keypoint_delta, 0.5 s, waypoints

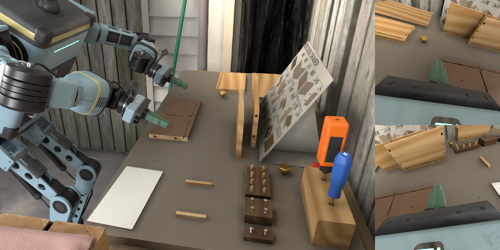R -73 457 887, 89 42 -16, -18 1 -98, 0. L -13 460 1226, 88 43 -17, -18 -1 -98, 0. Base. Camera 551, 0 46 89, 100 0 0

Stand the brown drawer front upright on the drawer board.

R499508501501501506500501497 L500509500499500495501500504 B501500500
